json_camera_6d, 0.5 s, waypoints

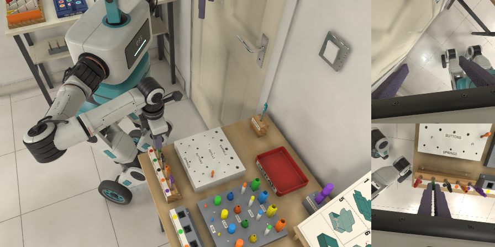R -96 70 1060, 0 62 78, 38 73 -58, 6. L 87 -488 1285, 0 62 78, -32 74 -59, 128. Base. Camera 988, 0 -62 -78
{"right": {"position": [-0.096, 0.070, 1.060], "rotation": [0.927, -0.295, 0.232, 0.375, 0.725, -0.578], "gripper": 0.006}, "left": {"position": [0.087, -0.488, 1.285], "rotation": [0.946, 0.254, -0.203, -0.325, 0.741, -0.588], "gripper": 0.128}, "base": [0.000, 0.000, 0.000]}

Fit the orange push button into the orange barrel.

{"right": {"position": [-0.097, 0.070, 1.060], "rotation": [0.927, -0.293, 0.235, 0.376, 0.725, -0.577], "gripper": 0.023}, "left": {"position": [0.087, -0.488, 1.285], "rotation": [0.946, 0.254, -0.203, -0.325, 0.741, -0.588], "gripper": 0.128}, "base": [0.000, 0.000, 0.000]}
